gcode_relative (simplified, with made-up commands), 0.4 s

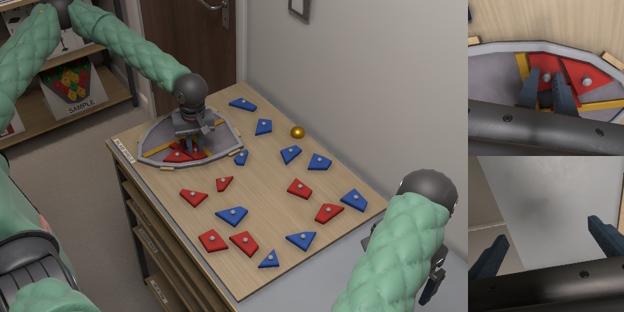R 622 -582 272, 0 0 -100, 0 100 0, 110. L 628 119 47, 0 0 -100, -92 40 1, 20. Base. Camera 82 -834 1084, 42 58 -70, 81 -59 -1

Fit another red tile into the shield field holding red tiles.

T1 G91 G1 X-0.2 Y-0.1 Z0.1
T2 G91 G1 X2.7 Y-7.4 Z21.3 A-0.4 B-0.2 C-0.5 S19.6
